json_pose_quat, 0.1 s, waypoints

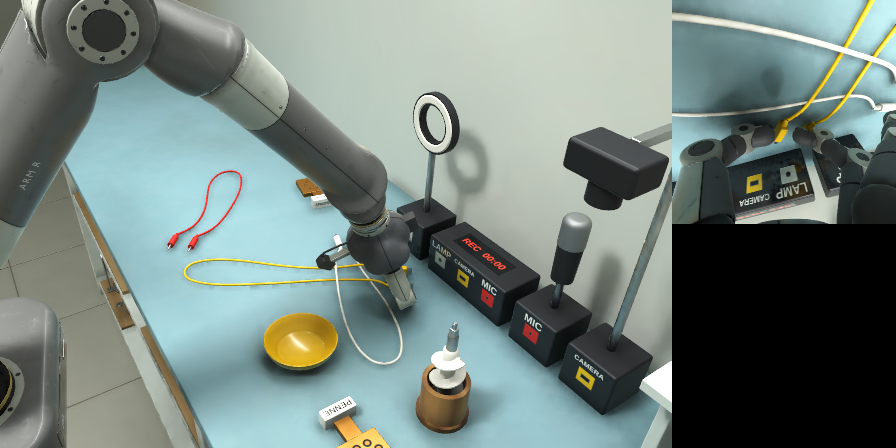R 688 135 13, 38 15 -91, 6 98 19, 21, tips 0 -23 158, 30 124 157, 0 21 160, -30 125 157. Base. Camera 317 -575 689, 28 77 -57, 94 -34 0
{"arm": {"position": [0.688, 0.135, 0.013], "rotation": [0.189, 0.049, 0.977, 0.088], "gripper": 0.021, "thumb": [0.000, -0.023, 0.158], "index": [0.030, 0.124, 0.157], "middle": [0.000, 0.021, 0.160], "ring": [-0.030, 0.125, 0.157]}, "base": [0.000, 0.000, 0.000]}

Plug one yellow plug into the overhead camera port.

{"arm": {"position": [0.688, 0.135, 0.007], "rotation": [0.194, 0.053, 0.976, 0.086], "ring": [-0.030, 0.124, 0.157]}}
